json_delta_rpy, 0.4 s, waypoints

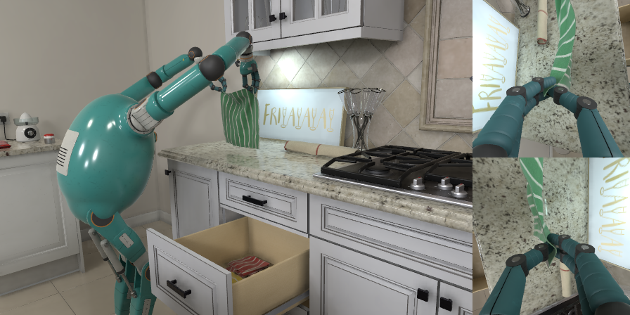R 554 -287 1214, 36 23 -90, 93 2 38, 0, tips 0 -2 145, 12 2 147, -12 3 146. L 552 -54 1214, 33 -50 -80, -93 -1 -38, 0, tips 0 0 143, 12 -1 145, -12 -8 145. Base. Camera -569 -1666 1242, 58 79 -19, 80 -60 -3

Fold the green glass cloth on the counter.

{"right": {"position": {"x": -4.6, "y": -2.2, "z": -3.9}, "rotation": {"roll": -0.1, "pitch": 0.0, "yaw": 0.0}, "thumb": {"thumb_x": 0.0, "thumb_y": 24.8, "thumb_z": -16.3}, "index": {"index_x": 0.0, "index_y": -20.8, "index_z": -12.5}, "middle": {"middle_x": 0.0, "middle_y": -21.0, "middle_z": -12.3}}, "left": {"position": {"x": -4.1, "y": 1.2, "z": -1.6}, "rotation": {"roll": 0.0, "pitch": 0.3, "yaw": 0.3}, "thumb": {"thumb_x": 0.0, "thumb_y": -20.8, "thumb_z": -14.0}, "index": {"index_x": 0.0, "index_y": 15.8, "index_z": -9.5}, "middle": {"middle_x": 0.0, "middle_y": 18.1, "middle_z": -9.0}}, "base": {"forward": -0.1, "left": 0.3, "turn_left": 0.0}}
